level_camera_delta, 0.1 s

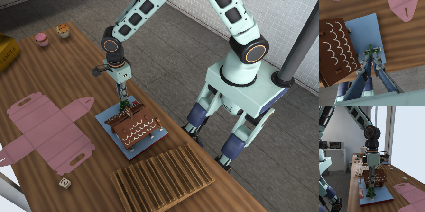R -154 762 659, 0 100 -1, -64 1 77, 7. Base. Camera 1690, 0 78 62, 100 0 0

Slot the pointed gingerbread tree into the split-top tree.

R500501500500500500515 B500500500
